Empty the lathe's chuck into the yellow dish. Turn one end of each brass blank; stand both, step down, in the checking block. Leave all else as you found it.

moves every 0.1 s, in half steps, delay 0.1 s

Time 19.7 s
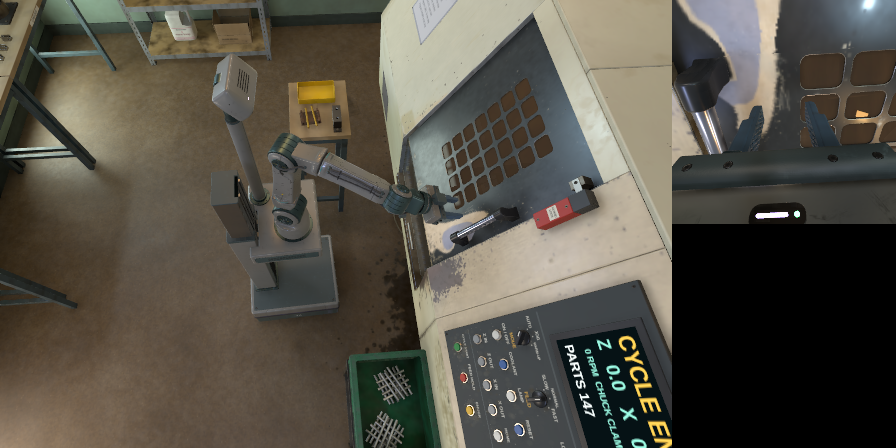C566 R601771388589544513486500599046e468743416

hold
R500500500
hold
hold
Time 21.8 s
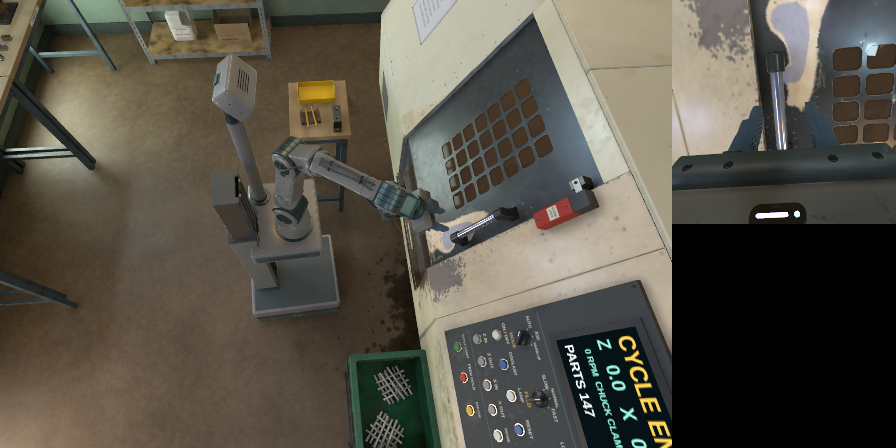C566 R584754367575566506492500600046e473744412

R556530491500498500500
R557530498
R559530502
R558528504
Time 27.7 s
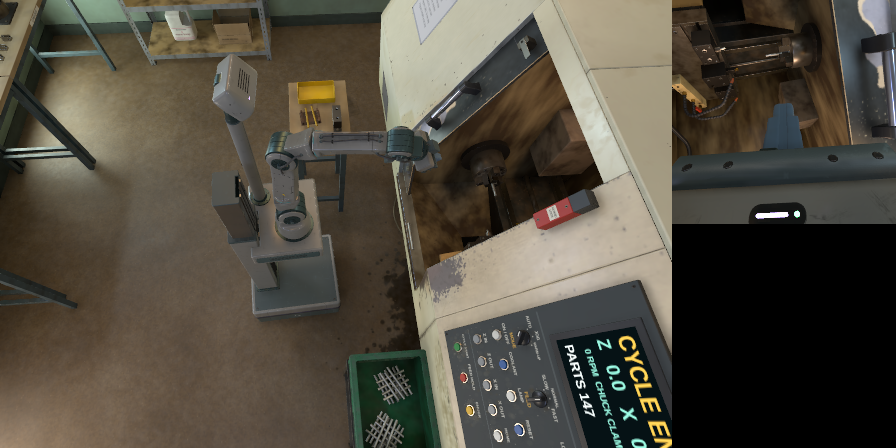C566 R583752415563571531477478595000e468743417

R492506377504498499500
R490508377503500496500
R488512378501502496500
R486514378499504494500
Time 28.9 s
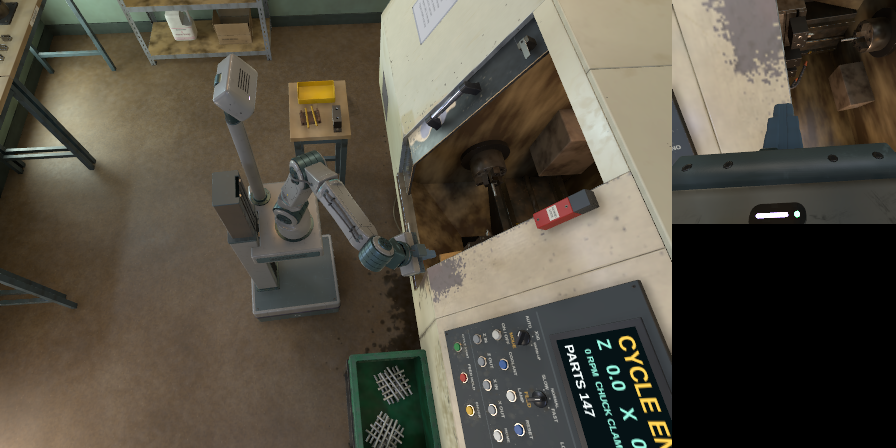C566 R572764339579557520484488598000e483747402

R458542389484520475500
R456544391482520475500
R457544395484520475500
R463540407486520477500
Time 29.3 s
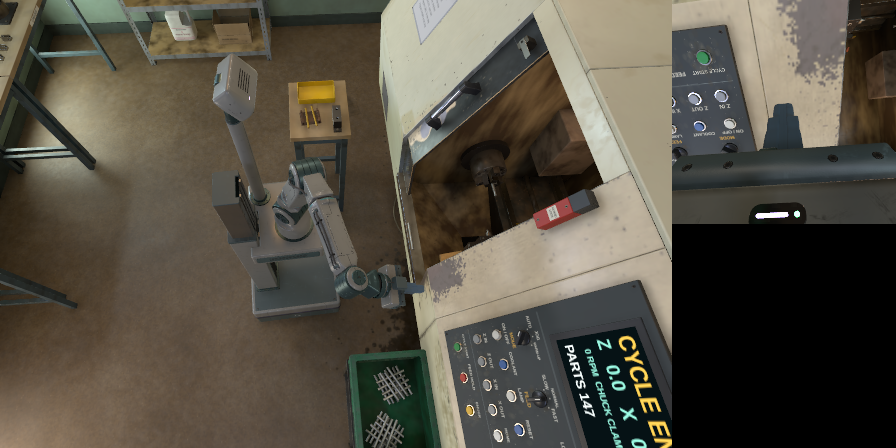C566 R564773316590543503497501600000e483748397

R470532426489516482500e517510474
R478522448492510488500
R490510474495506495500
hold
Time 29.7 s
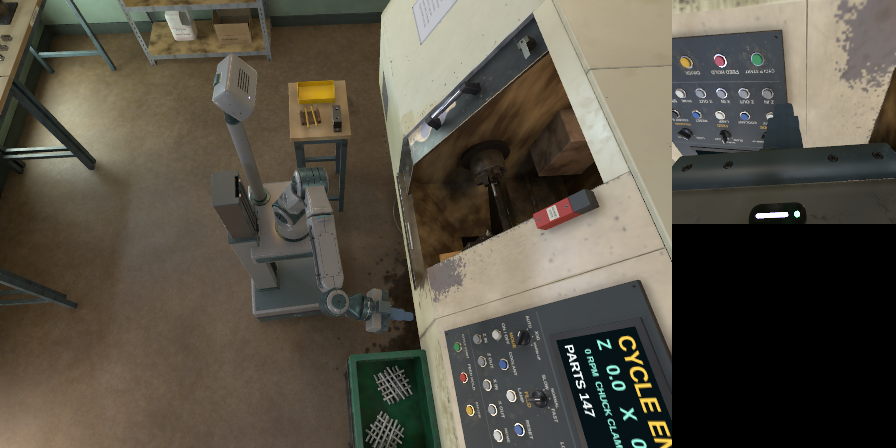C566 R558779301594532491507507599000e486750392

R500498502
hold
hold
hold
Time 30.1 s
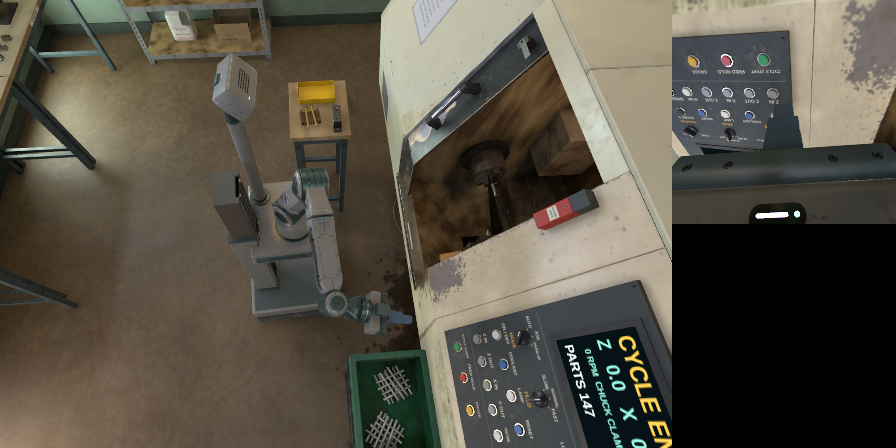C566 R558779301594532490508508599000e485750393

R512504480498506500500
R524512453494514501500
R540522422491522505500
R547524402489528506500
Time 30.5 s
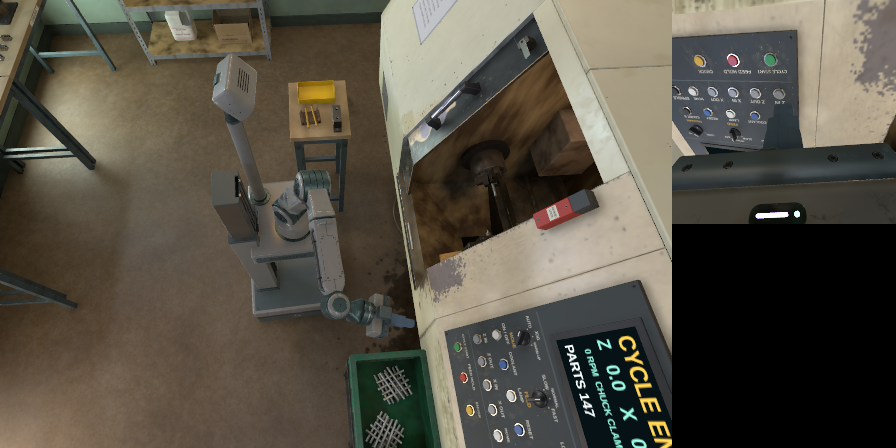C566 R560780297594532485513510599000e488751391

R551526391487532506500
R554528385485536506500
R556528384485536506500
R556528386485536506500
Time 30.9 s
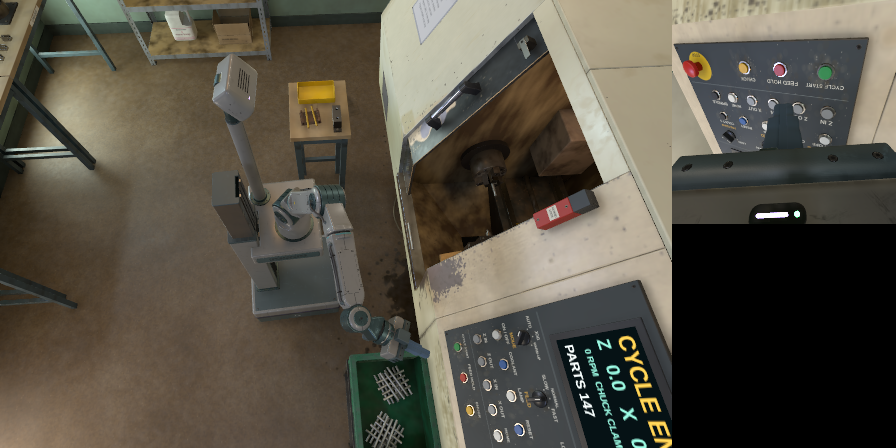C566 R571786275587533463533519593000e499759382

R553526389485536506500
R550524397487532506500e564582448
R546520421489524504500e552578454
R544520447491516503500
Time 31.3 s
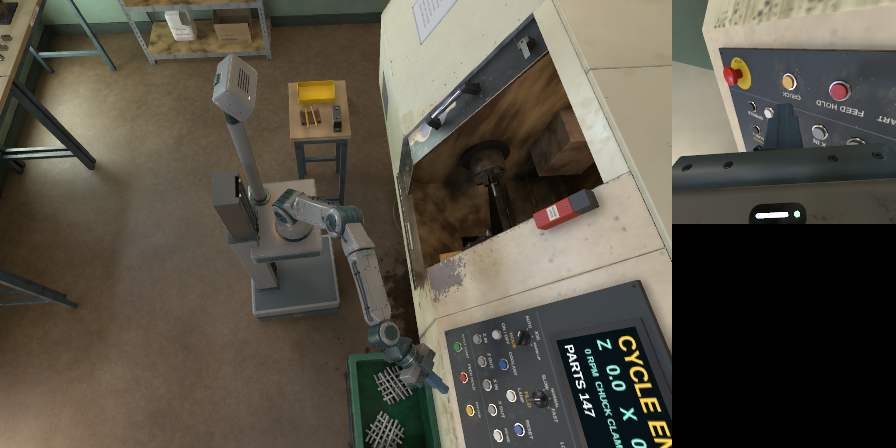C566 R582792252573533440552529580000e512774371

R538516466
R539516476498504500500
R536518482
R534516490
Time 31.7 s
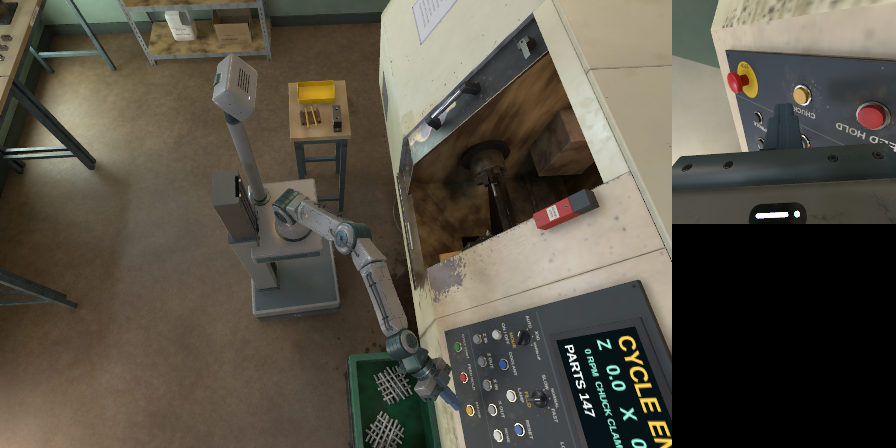C566 R591796243568531434558532575000e519788363

R527510496
R518508499
R512506500
R512504502
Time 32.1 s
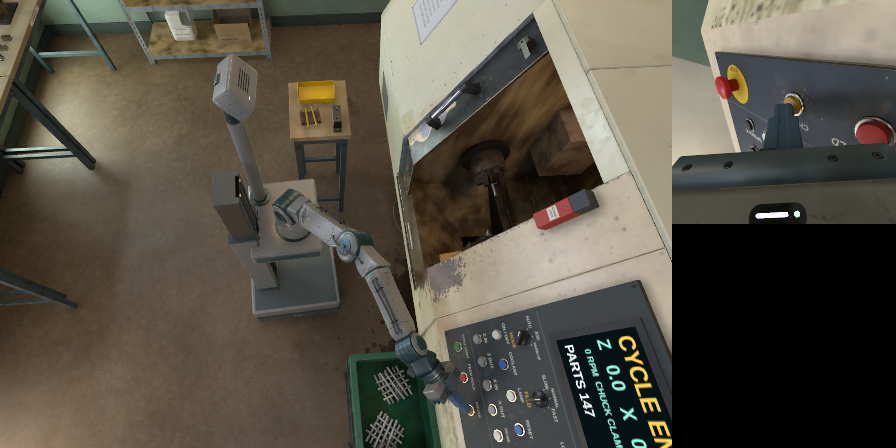C566 R596799242568531434558532575000e520792360

R514506502
R516508503
R518508503
R522510502
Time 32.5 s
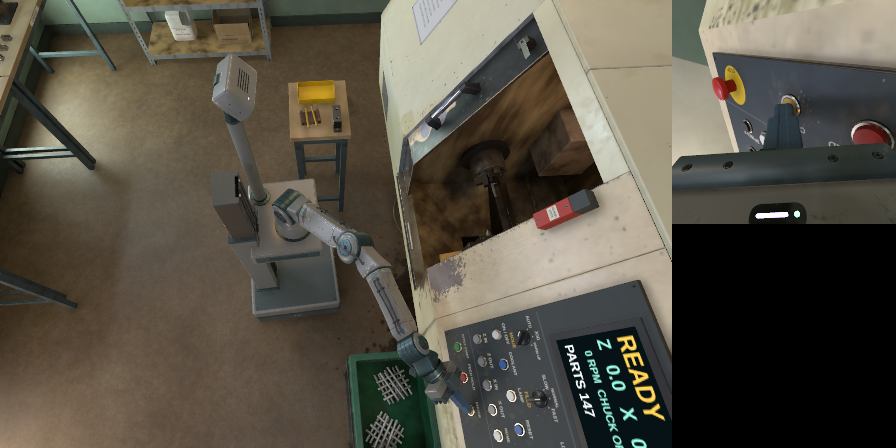C566 R597799242567531433559532574000e520793360

R526514502
R532516503
hold
R530516503
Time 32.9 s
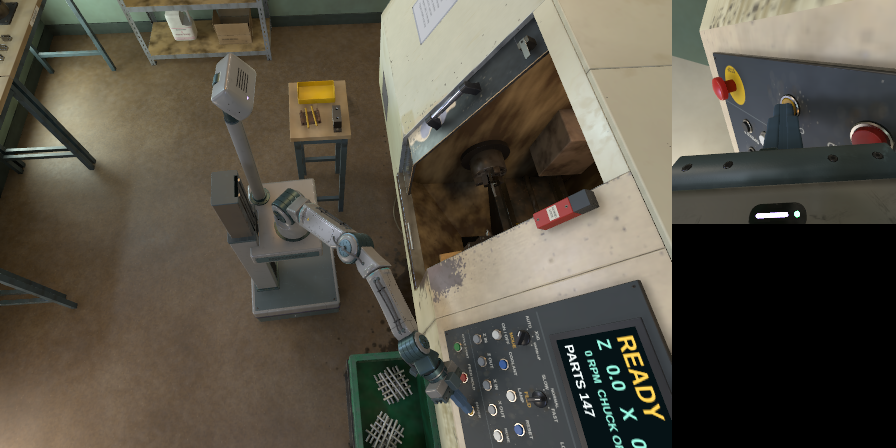C566 R597799242567531432560532573000e521794360

R530514503
hold
hold
R509504510
R485494518
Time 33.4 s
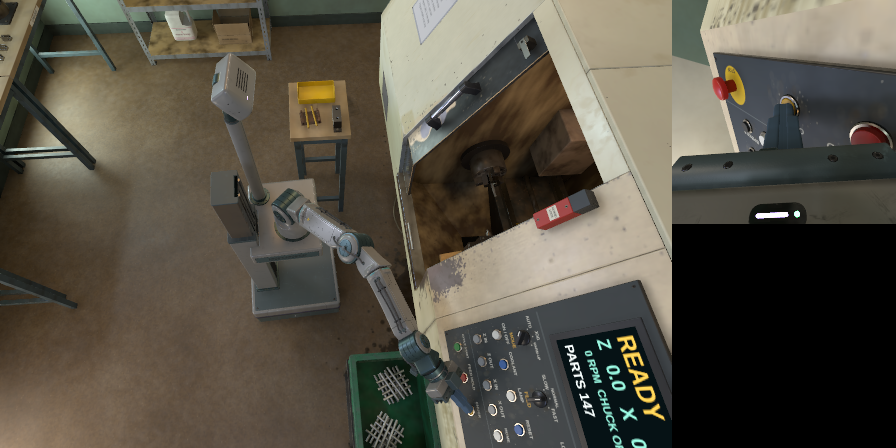C566 R597799242567531432560532573000e521793361

R458490544501492506500
R439490571502486514500e478408569
R436504591504480523500e474408579
R446524604505476529500e472420579
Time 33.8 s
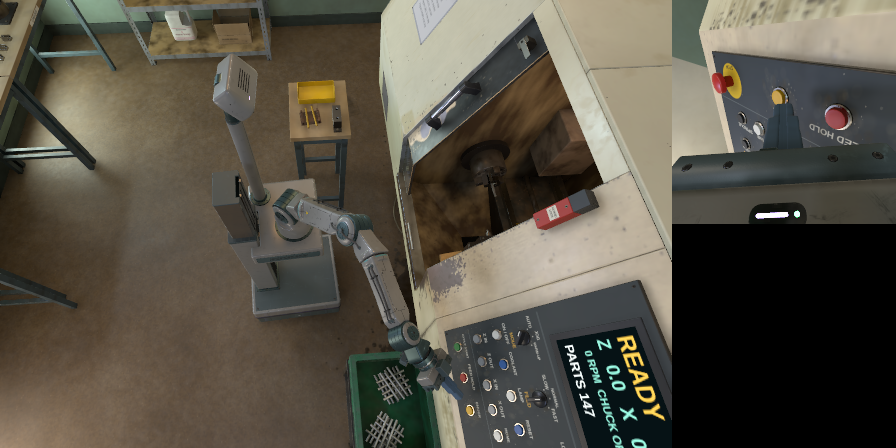C566 R590798253570535437552536578000e519780370

R458534617506472534500
R463536622506470536500
R463538622506470536500
R465538624506470536500
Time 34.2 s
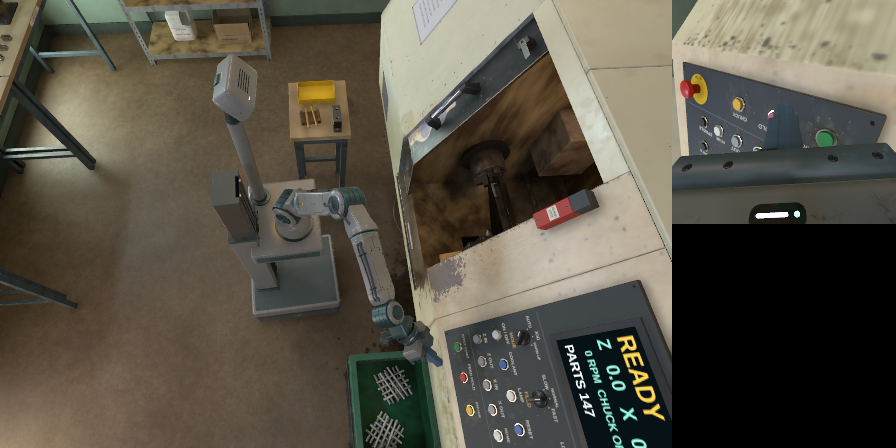C566 R581805277570553453526543587000e512765386

R466536626506470536500e470458568
R466536626506468538500
R466538626506468538500
R466536626504468535500
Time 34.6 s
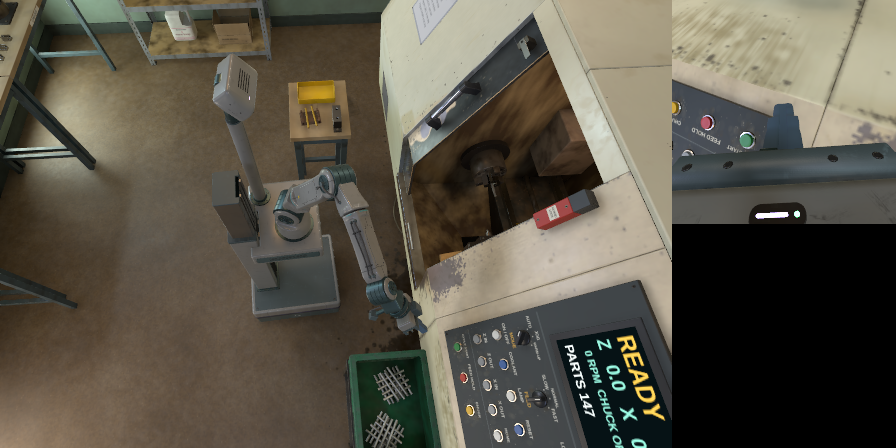C566 R574812303563571469495543590000e505756400

R469534625503470533500
R475534624499472530500
R483536623496474526500e449476552
R493536623492474521500
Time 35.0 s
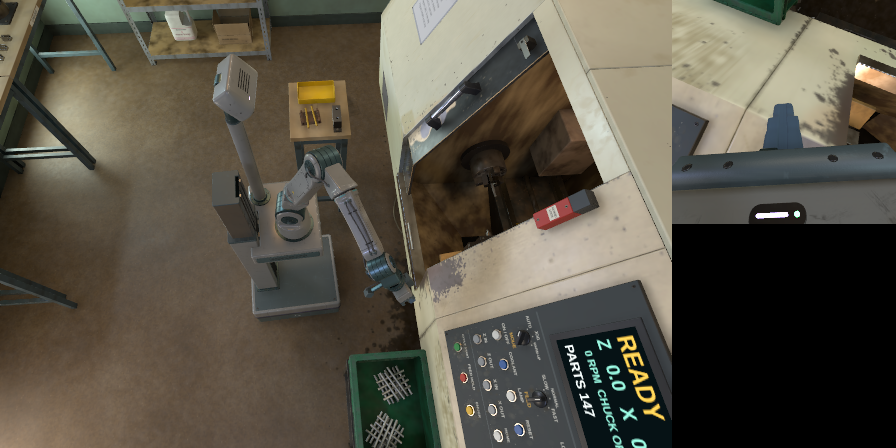C566 R568819328552583481468540586000e494749411

R506536621487476516500
R515534616484476509500
R527534614479478503500
R538534612476480498500
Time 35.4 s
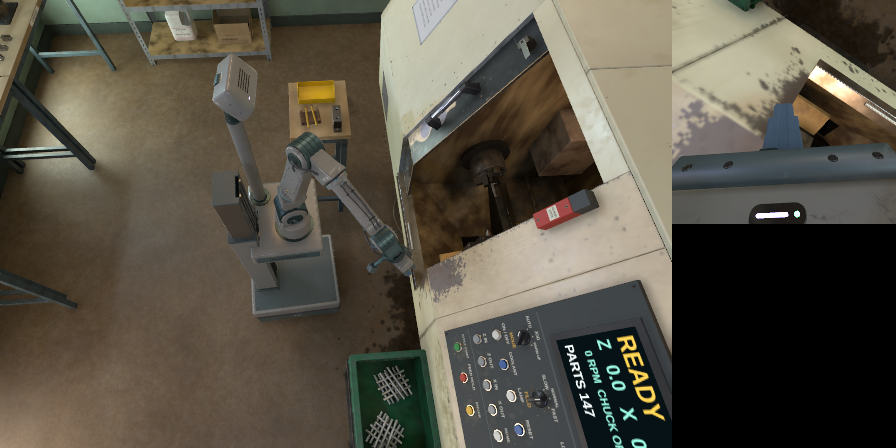C566 R570827356548585479449546572000e478744419

R548532610473480491500
R557528605472480487500
R565522604472478485500
R572518603474478485500
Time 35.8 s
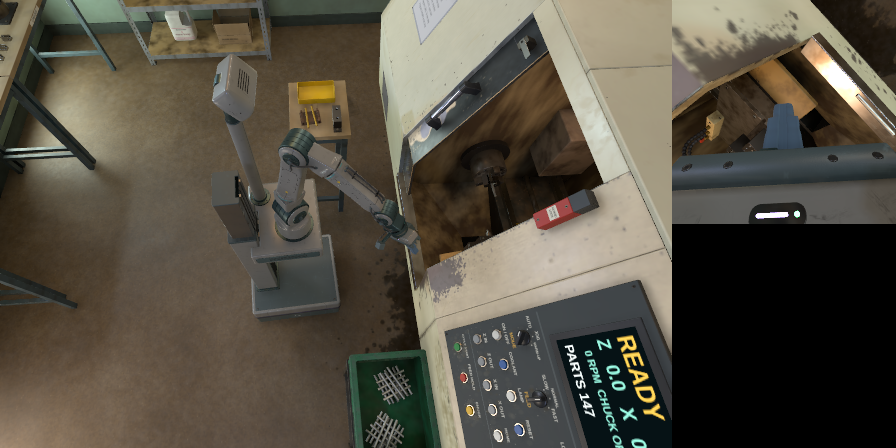C566 R579833376556578471444561556000e475744421

R574514602476476486500
R576510600480476486540
R583504597484474489540
R588500594486472489540
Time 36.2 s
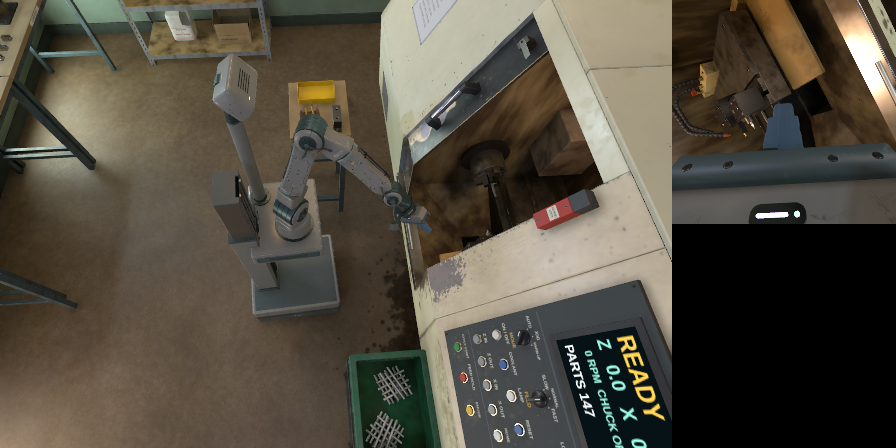C566 R595836397568567470443574536000e484747437

R590496590489472492540
R592492591491470494540
R595488587495470495540
R595488585496468497540
